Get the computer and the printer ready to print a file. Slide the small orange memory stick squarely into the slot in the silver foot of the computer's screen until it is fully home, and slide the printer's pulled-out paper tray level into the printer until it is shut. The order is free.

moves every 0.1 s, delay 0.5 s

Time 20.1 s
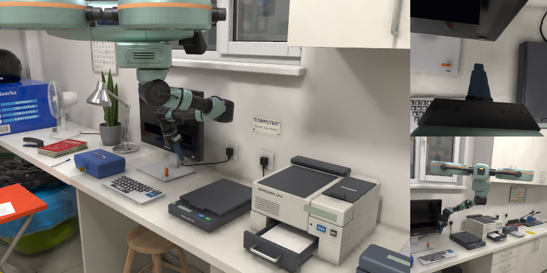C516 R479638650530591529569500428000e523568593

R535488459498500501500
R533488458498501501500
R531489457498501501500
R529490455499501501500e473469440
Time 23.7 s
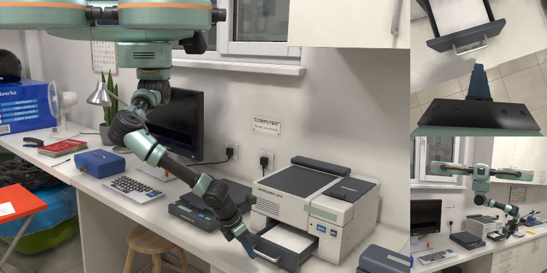C516 R539655482545587519540500408000e449559487

R515512514
R516505515
R518501519
R523500523
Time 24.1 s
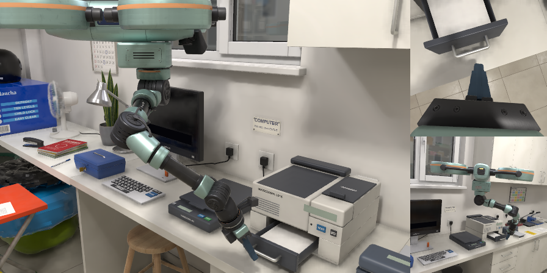C516 R542660484545587519540500408000e454563488

R526500527
R527499528501500500500
R525499527
R522499523e523499504
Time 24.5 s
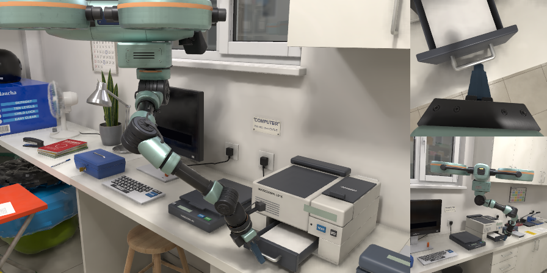C516 R548664489544588519540500408000e459564488

R518499519e517500504
R513499514e513500503
R510499511e509499502
R508499509e508500502
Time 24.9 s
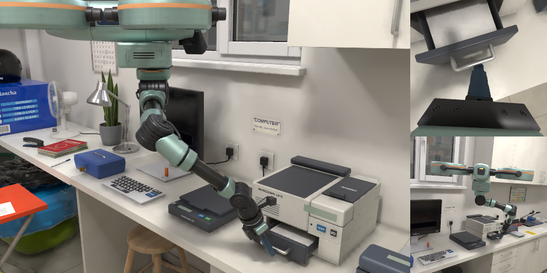C516 R560664502544588519540500408000e473562489

R505499505e506501502
R502499502e502501501
hold
hold
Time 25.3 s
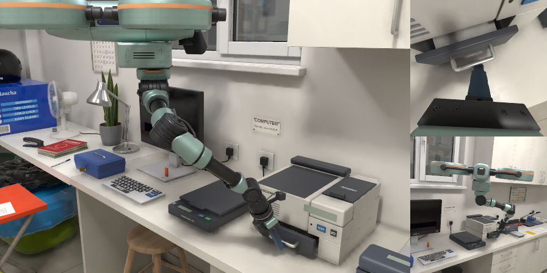C516 R567664509544588519540500408000e480562490

R496497495
R490494489500500500540
R485485484500500500540
R483477484500500500540
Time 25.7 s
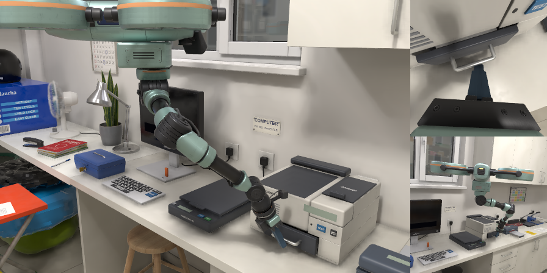C516 R568664511544588519540500408000e481562491

R486473485500500500540
R489474489500500500540
R492479493500500500532
R495485495
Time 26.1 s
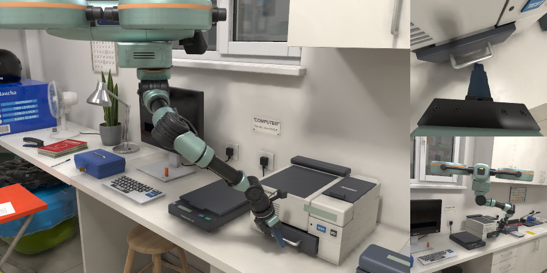C516 R565662508544588519540500408012e476560489

R498492497
hold
hold
hold
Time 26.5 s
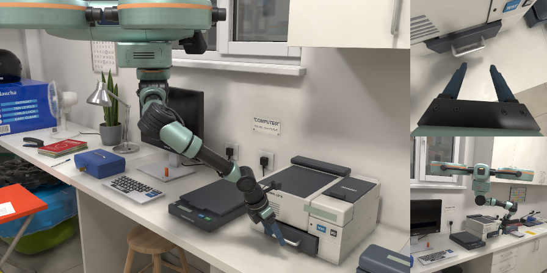C516 R560652502545587519540500408062e470553487

hold
hold
hold
hold
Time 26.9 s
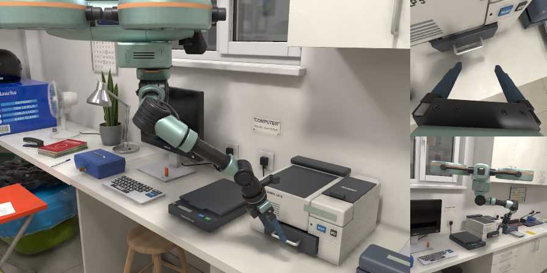C516 R559648501545587519540500408080e467550486

hold
hold
hold
hold
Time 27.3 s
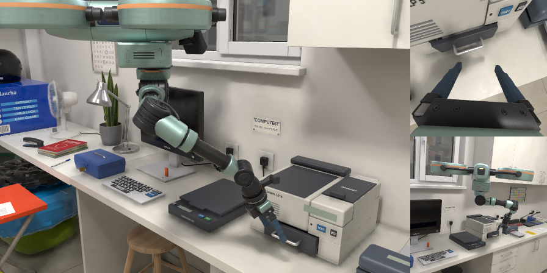C516 R559648501545587519540500408080e467551486

hold
hold
hold
hold
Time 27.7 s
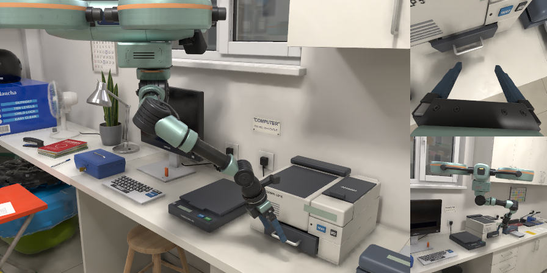C516 R559648501545587519540500408080e467551486

done
